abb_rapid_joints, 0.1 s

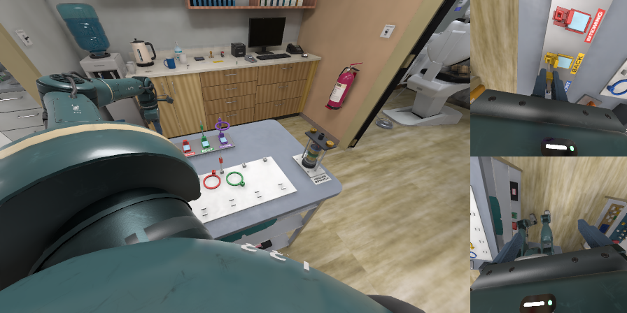R joints 133 56 -105 118 -59 98 -119, 351 -224 359, 0 0 -100, 0 -100 0, 110. L joints 34 94 -56 52 -74 75 -67, 252 752 117, -1 0 -100, -40 -91 1, 12. Torso joints 433. Base. Head 46 44. Camera 86 60 545, 50 52 -69, 72 -69 0
T_ROB_R: MoveAbsJ [133.5,55.6,-105.3,117.6,-59.0,97.8,-119.2], vmax, fine, tool0;
T_ROB_R: g_MoveTo 110.0;
T_ROB_L: MoveAbsJ [33.8,94.0,-56.3,51.8,-73.5,75.5,-67.1], vmax, fine, tool0;
T_ROB_L: g_MoveTo 11.5;
Set_torso [433.2];
Set_base [0.0,0.0,0.0];
Set_head [46.5,44.0];

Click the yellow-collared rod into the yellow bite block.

T_ROB_L: MoveAbsJ [33.8,93.9,-56.4,51.7,-73.2,75.1,-67.4], vmax, fine, tool0;
T_ROB_L: g_MoveTo 0.0;
Set_base [-0.1,0.0,0.0];
